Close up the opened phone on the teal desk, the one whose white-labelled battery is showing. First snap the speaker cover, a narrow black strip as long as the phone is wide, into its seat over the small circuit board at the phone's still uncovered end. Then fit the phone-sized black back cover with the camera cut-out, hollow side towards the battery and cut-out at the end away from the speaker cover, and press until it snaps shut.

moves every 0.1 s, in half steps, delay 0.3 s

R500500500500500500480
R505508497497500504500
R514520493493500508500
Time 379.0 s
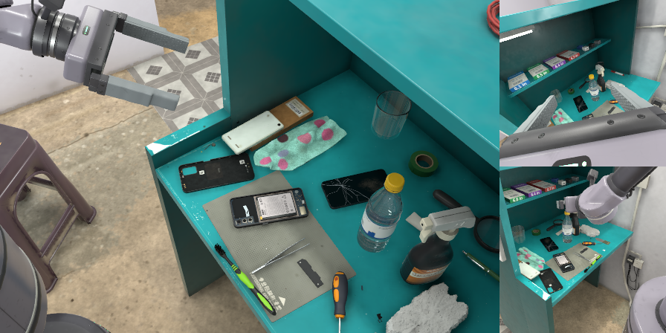C553 R472628388593537497497501400110e370545349

R529540483488498515500
R543560474483494524500
R551574467482492530500
R554582465482490532500
R556584464487488531500
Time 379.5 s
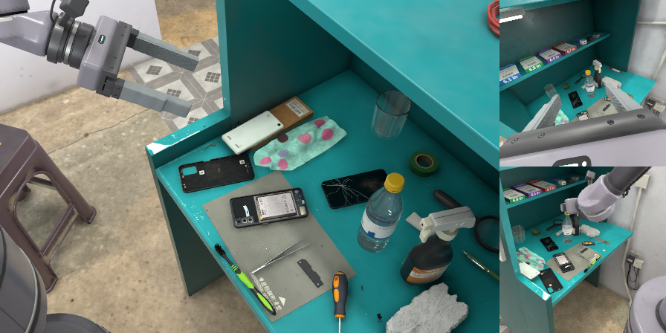C553 R476635385589545495498493400090e373546351

R554584461489486531500
R551584460492484529500
R552584462498484526500
R551584460501482524500
R550582461502478521500
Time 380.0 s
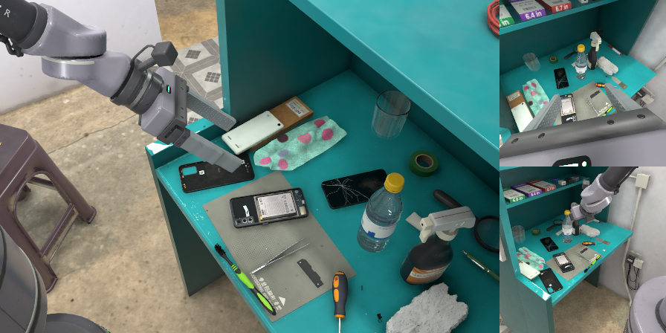C553 R492657375573568497513481403090e391552354

R543570466504480516500
R532556475504486512500
R526544480505488509500
R526540480505488506500
R534552474509484504500
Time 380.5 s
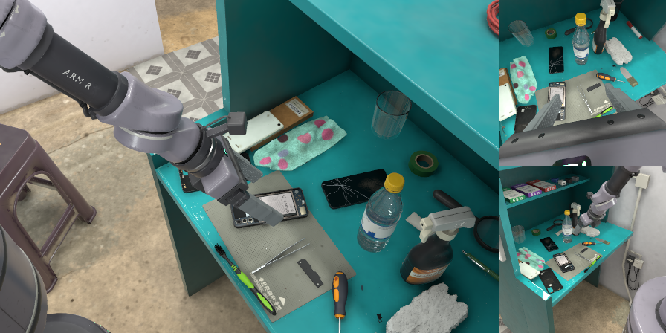C553 R505681364557582509534487407090e414565348

R543570466513478503500
R548578466512476501500
R546580472511478499500
R542576485510484497500
R538572499507492496500
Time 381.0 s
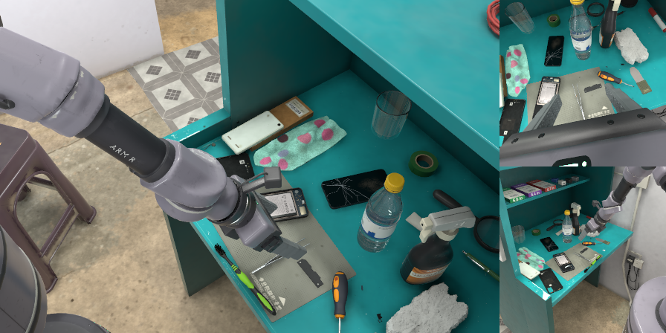C553 R513696357550583524548496413090e426576341

R529556508
R519538511
R510518506
R504506503
R501500502500500500500
